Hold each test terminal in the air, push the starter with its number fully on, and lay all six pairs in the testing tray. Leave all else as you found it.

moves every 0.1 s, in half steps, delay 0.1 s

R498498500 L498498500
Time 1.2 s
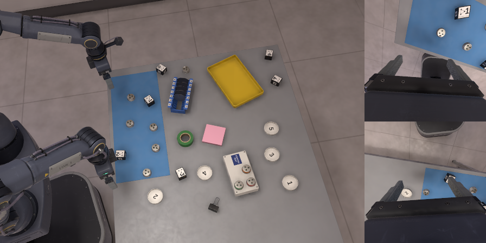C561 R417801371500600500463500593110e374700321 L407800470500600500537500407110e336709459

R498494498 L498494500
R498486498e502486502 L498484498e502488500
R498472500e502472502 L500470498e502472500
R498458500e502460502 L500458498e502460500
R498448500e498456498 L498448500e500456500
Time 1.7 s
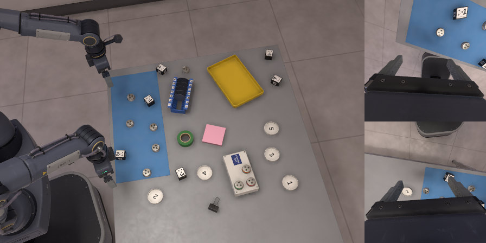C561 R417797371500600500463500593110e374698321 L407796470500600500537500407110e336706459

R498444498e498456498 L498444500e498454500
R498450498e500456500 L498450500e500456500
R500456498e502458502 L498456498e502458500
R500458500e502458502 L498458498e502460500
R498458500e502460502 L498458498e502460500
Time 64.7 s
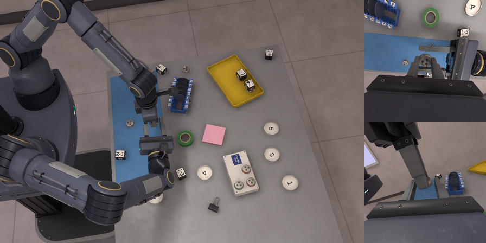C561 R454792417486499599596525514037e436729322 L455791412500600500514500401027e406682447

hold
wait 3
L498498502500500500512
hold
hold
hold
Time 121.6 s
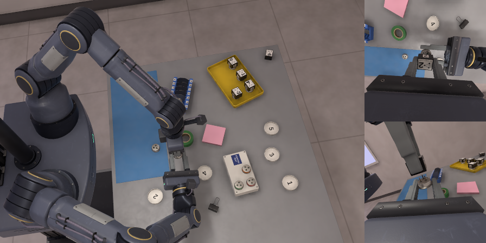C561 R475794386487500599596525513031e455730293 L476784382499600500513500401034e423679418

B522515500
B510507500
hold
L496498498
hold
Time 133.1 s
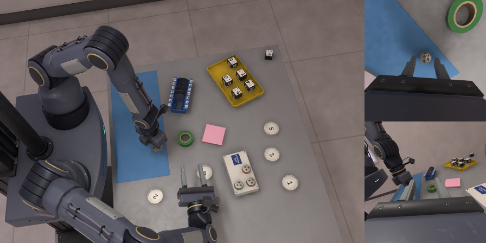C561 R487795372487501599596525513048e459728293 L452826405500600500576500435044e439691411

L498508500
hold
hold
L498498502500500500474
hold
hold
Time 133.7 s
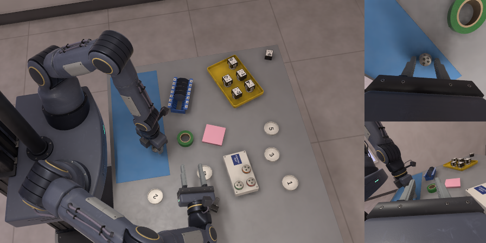C561 R487795372487501599596525513048e459728293 L452829405500600500576500435044e440693411

hold
hold
hold
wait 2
L498468502500504500500
L498434500500510500500
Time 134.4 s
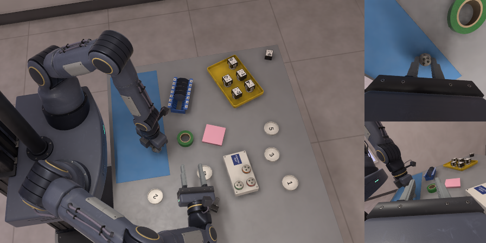C561 R487795372487501599596525513048e459728293 L452829405500600500576500435027e440693411

L500406498500520500500
L504398498500528500500
L519396489500534500500e443436550
L537404479500536500500e459456547
L560420466500536500500e482480529
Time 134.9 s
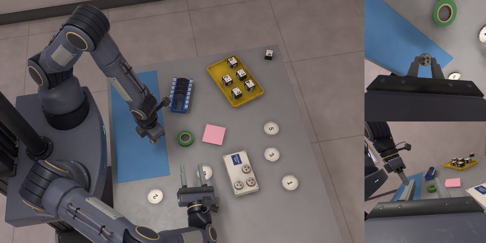C561 R487795372487501599596525513048e459728293 L453809404500600500564500423027e426676420

L575440455500534500500e507502512
L587460448500534500500
L587474446500534498500
L588482438500536498500
L579488430500534498500
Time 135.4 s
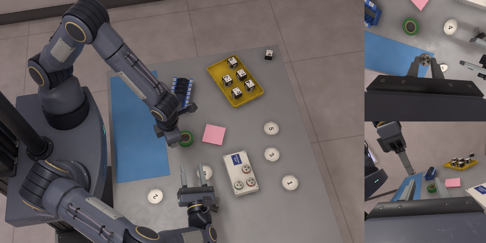C561 R487795372487501599596525513048e459728293 L473792391500600500534500406027e428677422

L559498420500528500500
L536506413500520498500
L517508429500510498500
L507506451
L500504476
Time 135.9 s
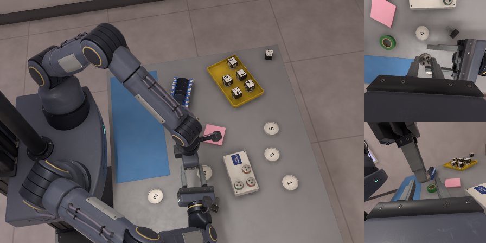C561 R487795372487501599596525513048e459728293 L487792373500600501513501401027e436688411

hold
L498498502
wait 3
R498498500500500500470
hold
hold
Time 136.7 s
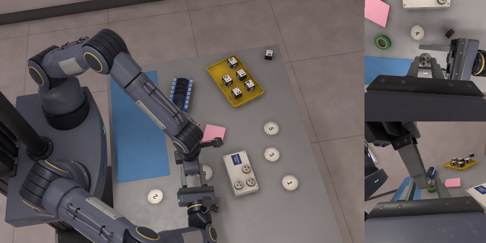C561 R487795372487501599596525513048e459728293 L488792368500600500513500401027e437690409

R498500502
hold
hold
hold
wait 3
B503501498
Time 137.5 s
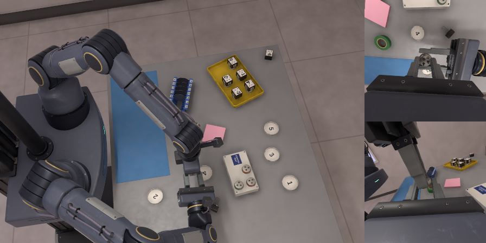C561 R487795372487500599596525513031e459728293 L488793368500600500513500401027e437690409

B513504493
B528508486
B541511480
B550514476
B556515472
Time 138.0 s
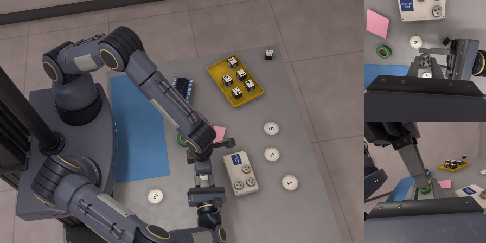C561 R496795372490501600596525509031e466728294 L497792368500600500509500400027e448690411

B558516470
B556515472
B548513477
B537510481
B524507488
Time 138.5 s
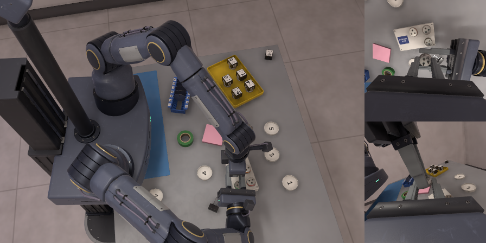C561 R524795370501500600597525499031e483728295 L524793366500600500499500400027e477690414

hold
hold
hold
hold
hold
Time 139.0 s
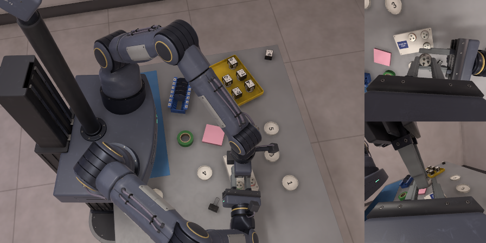C561 R527795369502500600597525498031e487728295 L527792365501600500497500400027e483690414

hold
hold
L498498502500500500512
hold
hold
hold
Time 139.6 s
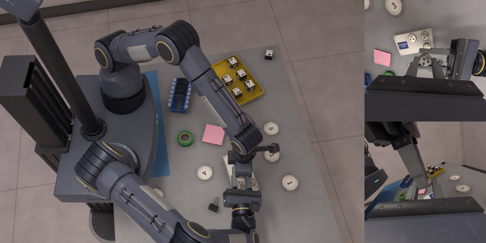C561 R527795369502500600597525498031e487728295 L527793365500600500497500400031e483690414

hold
L498480504
L498450504500500500512
R497496520 L504444530500502500500
R499496546 L515460567500504500500
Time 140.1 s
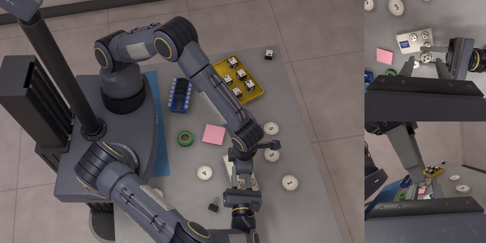C561 R527795370502501600597525498031e487728295 L527786366500600500497500400051e482688415

R499496578 L525486601500504500500
R500496596 L529500608500504500500
R499496600 L527508606500504500500
R499496600 L527512604500504500500
R498496586500502500500 L527514602500504500500
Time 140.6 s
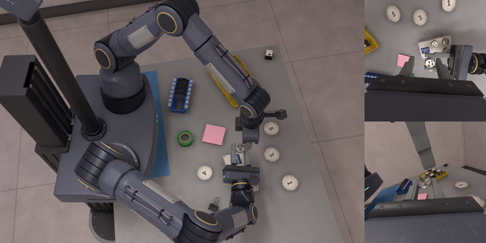C561 R528794391502500600597525498031e493729302 L535785391500600500493500400051e484681430

R499496568 L527516604500506500500
R499496542 L527516604
L527518606502504500500
L527518604502504498500
L527518602500504498500
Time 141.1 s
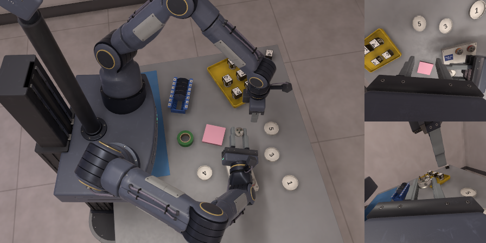C561 R528794404503500600597525497031e497731307 L543789418500600501489501401051e488681445

L527518606500504500500
L527516606500506500500
L527516604
L527516604500504500500
L527518604502504500500
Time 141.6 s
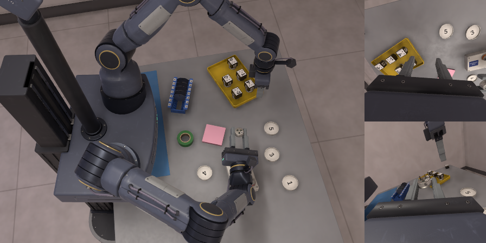C561 R528794404503500600597525497031e497731307 L551794446500600500485500401051e491685460

L527518604502504500500
L527518604500504500500
L527518604500506500500
L527518604
L529516602500504498500
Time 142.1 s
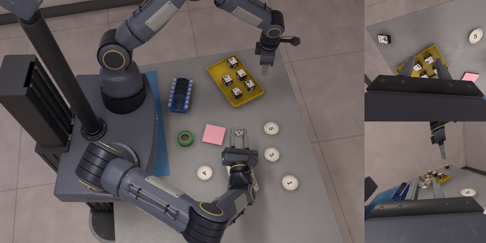C561 R528794404503500600597525497031e497731307 L558799471500600500481500402051e495693473

L527520604500504498500
L527522604500504500500
L527532598502504500500
L524544587502504498500
L519554569500504498500
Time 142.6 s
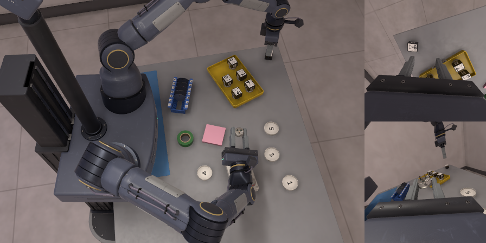C561 R528794404503500600597525497031e497731307 L567806500500600500477500403051e499707485

L511554547500504500500
L506536524
L501514508
L498500500
hold
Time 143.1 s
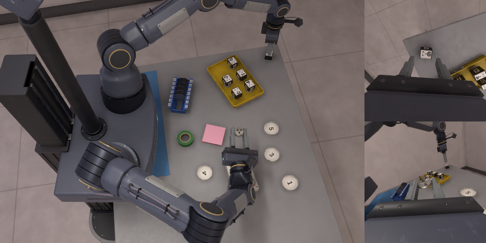C561 R528794404503500600597525497031e497731307 L569816509500600500475500403051e502721489

hold
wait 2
L498496498
hold
hold
L498502498
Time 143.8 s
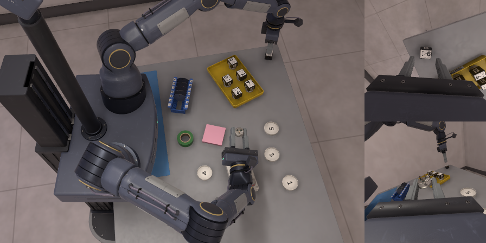C561 R528794404503500600597525497031e497731307 L569816509500600500475500403051e502721489

L498520498
L498538500
L498550500
L500548498
L498534498
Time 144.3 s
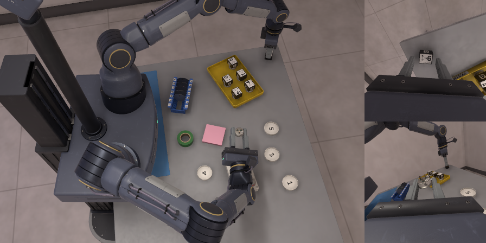C561 R528794404503500600597525497031e497731307 L569823509500600500475500403051e503726489

L498520498
L498508500
L498502498
hold
L498498498500500498467
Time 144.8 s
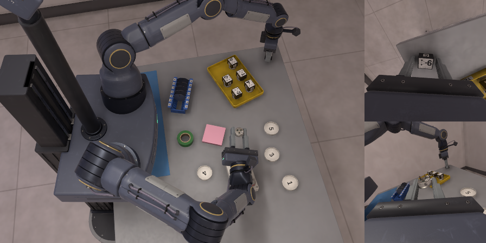C561 R528794404503500600597525497031e497731307 L570829508500600500475500403051e504730489

hold
L498498500500500500500
hold
hold
hold
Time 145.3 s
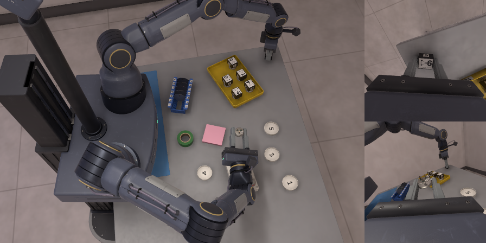C561 R528794404503500600597525497031e497731307 L570829508500600500475500403034e504730489

hold
hold
L496464498
L496428498500498500500
L498400496500496500500
L493392490500496500500
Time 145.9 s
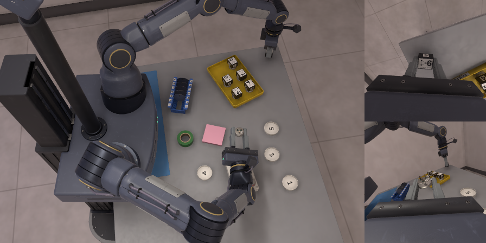C561 R528794404503500600597525497031e497731307 L570822508500600500475500403034e503724489

L488394473500496500500
L481402453500494500500
L473422428500494500500
L466442412500496500500
L461460398500496500500
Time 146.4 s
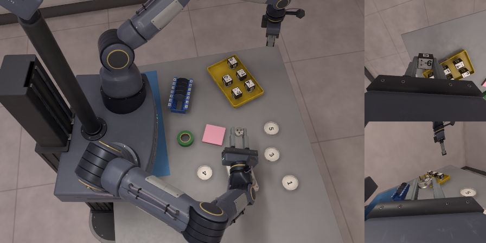C561 R528794404503500600597525497031e497731307 L567798501501600501479501402034e496702485

L459472397500494502500
L459478395500494502500
L461480394498496500500
L459480395498496500500
L459480395500494500500
